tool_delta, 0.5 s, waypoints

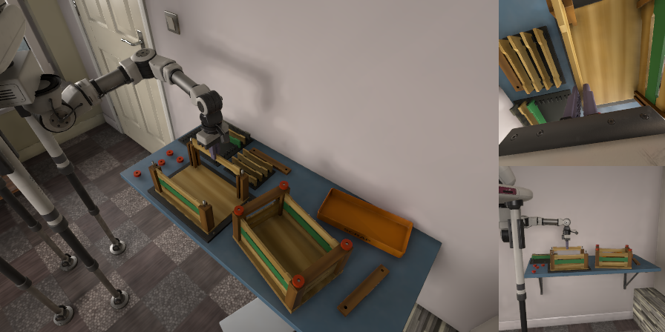R -122 727 794, 0 100 0, -66 0 -75, 7. Base. Camera 873, 0 70 71, 100 -1 0

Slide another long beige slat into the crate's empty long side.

R500500565500500500493
